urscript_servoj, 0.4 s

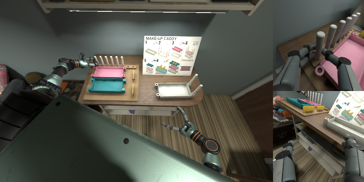R joints -24 12 108 81 -57 -9, 386 -99 36, 46 82 -35, 89 -40 23, 126, tips 0 -75 146, 12 74 147, -12 74 147. L joints 12 53 43 123 -54 -2, 557 621 79, 83 -31 -46, -35 -94 0, 10, tips 0 15 145, 12 -12 147, -12 -13 147. Torso joints 711. Base. Camera 113 31 677, 47 22 -86, 43 -90 0
servoj([-0.4227, 0.2169, 1.8854, 1.4209, -0.9927, -0.1527]) # right
rq_move(0) # right
set_thumb([0.000, -0.075, 0.146]) # right
set_index([0.012, 0.074, 0.147]) # right
set_middle([-0.012, 0.074, 0.147]) # right
servoj([0.2101, 0.9191, 0.7470, 2.1472, -0.9442, -0.0372]) # left
rq_move(234) # left
set_thumb([0.000, 0.015, 0.145]) # left
set_index([0.012, -0.012, 0.147]) # left
set_middle([-0.012, -0.013, 0.147]) # left
set_torso([0.711])
set_base([0.000, 0.000, 0.0000])

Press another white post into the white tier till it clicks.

servoj([0.1635, 0.9570, 0.8218, 2.1719, -0.9183, 0.0119]) # left
rq_move(255) # left
set_thumb([0.000, 0.002, 0.140]) # left
set_index([0.012, -0.003, 0.143]) # left
set_middle([-0.012, -0.004, 0.143]) # left
set_base([0.000, 0.000, 0.0002])
